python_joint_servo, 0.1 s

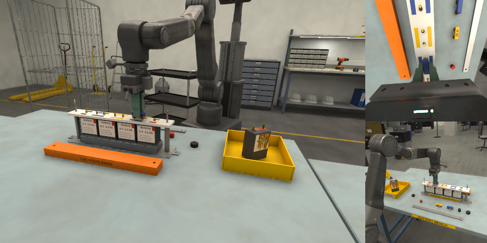R joints -14 39 63 0 78 -100, 632 75 126, 0 0 -100, -92 -40 0, 14. Torso joints 375. Base. Camera 1039 566 321, -75 -58 -33, -62 78 3
arm.servo_j([-0.243, 0.678, 1.097, 0.000, 1.370, -1.740])
arm.gripper.move(0.014)
torso.move(0.375)
base.move(0.000, 0.000, 0.000)

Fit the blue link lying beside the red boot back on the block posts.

arm.servo_j([-0.243, 0.683, 1.105, 0.000, 1.356, -1.741])
arm.gripper.move(0.000)
